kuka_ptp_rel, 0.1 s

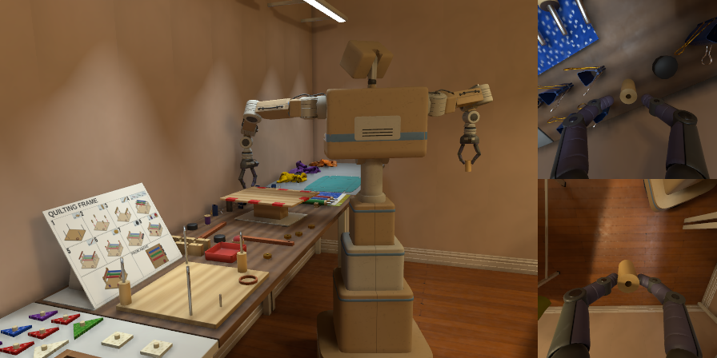R joints 109 65 -125 71 -76 13 28, 363 -572 185, 0 0 -100, 39 92 0, 23, tips 0 -19 145, 0 20 147. L joints 92 68 -124 67 -59 13 49, 329 600 88, 0 -1 -100, -73 69 0, 39, tips 0 28 146, 0 -28 147. Torso joints 586. Base. Camera -1995 363 548, 98 5 -18, 5 -100 -3

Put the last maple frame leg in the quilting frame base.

R: GRIP(8.0)
L: PTP_REL {A1 -0.01, A2 -0.15, A3 -0.04, A4 -0.12, A5 -0.12, A6 -0.11, A7 0.18}
L: GRIP(39.7)
